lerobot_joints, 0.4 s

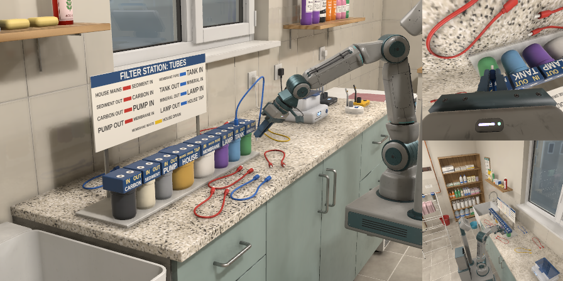R joints 8 4 52 114 -27 28 58, 472 317 998, 55 28 -78, -15 96 24, 13. Torso joints 369. Base. Camera -689 1969 1523, 62 -74 -26, -77 -64 -2
{"j1.pos": 8.4, "j2.pos": 3.9, "j3.pos": 51.8, "j4.pos": 114.3, "j5.pos": -27.1, "j6.pos": 28.2, "j7.pos": 58.1, "grip.pos": 12, "t1.pos": 368.6, "forward.pos": 0.0, "left.pos": 0.0, "turn_left.pos": 0.0}

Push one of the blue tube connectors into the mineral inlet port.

{"j1.pos": 3.0, "j2.pos": 7.3, "j3.pos": 53.6, "j4.pos": 96.3, "j5.pos": -32.0, "j6.pos": 52.8, "j7.pos": 55.0, "grip.pos": 0, "t1.pos": 368.5, "forward.pos": 0.0, "left.pos": 0.0, "turn_left.pos": 0.0}
